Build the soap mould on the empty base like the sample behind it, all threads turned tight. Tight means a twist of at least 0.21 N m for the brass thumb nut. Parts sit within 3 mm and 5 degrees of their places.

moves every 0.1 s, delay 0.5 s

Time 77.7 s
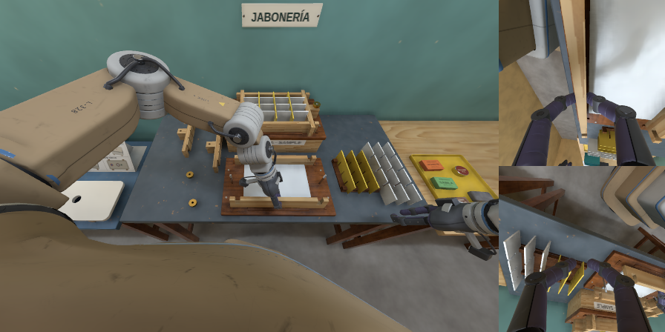C557 R606622284489594532406500466016t500484646i500516647e638546215 L523636301535592484502516599008t500512645i500487646e449549322 E515557

L501499499500500498500
L499500500500500498500
L498500502
L498500503
L498500500504500500500e503496500
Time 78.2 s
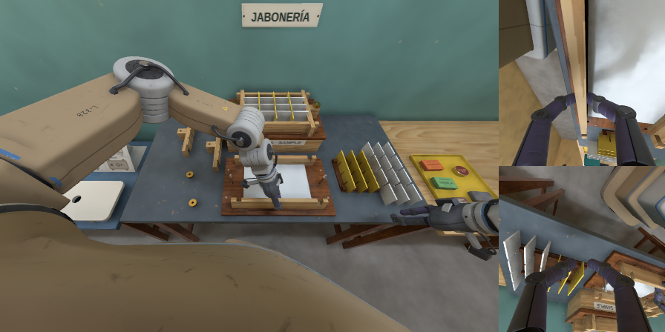C557 R606622284489594532406500466016t500484646i500516647e638546215 L524639301535592484502516599008t500512645i500487646e450551321 E515557

L498500496508500500500
L498500495509500500500
L498499495508500499500
L498500496505500500500
L498501497503500500500
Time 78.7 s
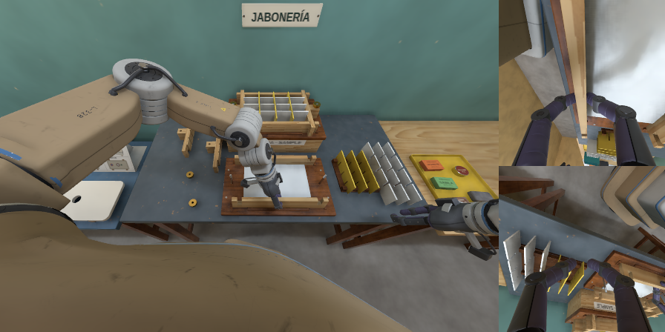C557 R606622284489594532406500466016t500484646i500516647e638546215 L524639302537592486502515599008t500512645i500487646e449551321 E515557

hold
hold
hold
Lt500488495i500520491
L499499499t500501500i500501500
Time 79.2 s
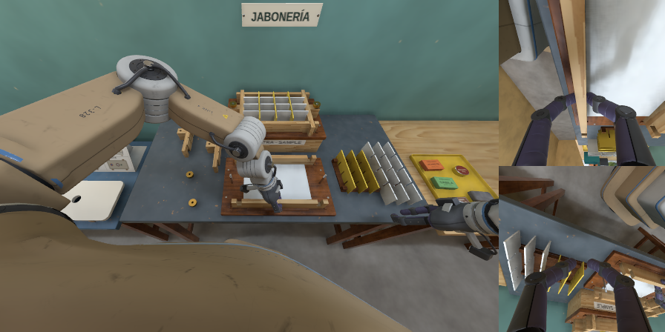C557 R606622284489594532406500466016t500484646i500516647e638546215 L523640300537593497502503600008t500512645i500487646e451551321 E515557

Lt500502500i500498500
Lt500504500i500496500
Lt500506500i500493500
Lt500507500i500493500
Li500496500
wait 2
Lt500500501
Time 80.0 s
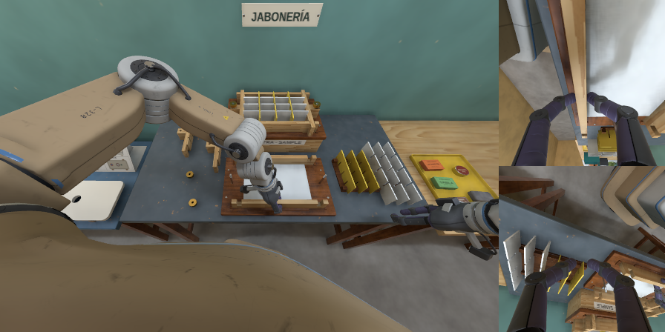C557 R606622284489594532406500466016t500484646i500516647e638546215 L523640300537593497502502600016t500516645i500484646e452551321 E515557

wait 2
L498494499
L498486499
L494478503t500508500i500492500
L487473509
L475475517
L464482524i500497500
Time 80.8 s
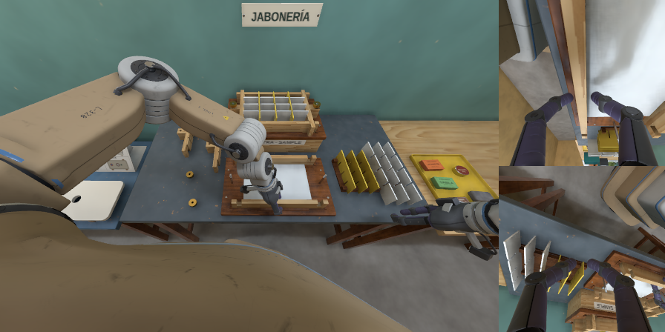C557 R606622284489594532406500466016t500484646i500516647e638546215 L523640300537593497502503600027t500522646i500479646e451550321 E515557

L458489528e457485505
L456491529500499501500e457487502
L458492530
L458494532
L458497534501500500500
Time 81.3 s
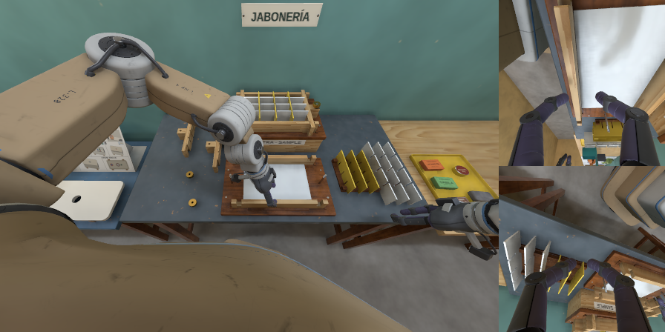C557 R606622284488594532406500466016t500484646i500516647e638546215 L514628307538593497502502600042t500530646i500471646e439542324 E515557

L459500535
L462502536
L464504537501499501500
L465507538e488498496
L466509539
